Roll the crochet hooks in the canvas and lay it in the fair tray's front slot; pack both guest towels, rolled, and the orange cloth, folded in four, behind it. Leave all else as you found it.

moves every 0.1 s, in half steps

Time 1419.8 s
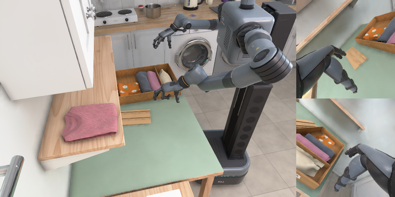C539 R517668600480598494406479473096t517488622i529604624m506607625r487540567e635641629 L515675462483599502598517487096t517513622i529394623m506393625r487460567e590586393

hold
hold
hold
hold
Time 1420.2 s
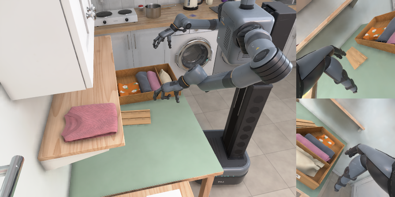C539 R517668600480598494406479473096t517488622i529604624m506607625r487540567e635641629 L515675462483599502598517487096t517513622i529394623m506393625r487460567e590586393

done
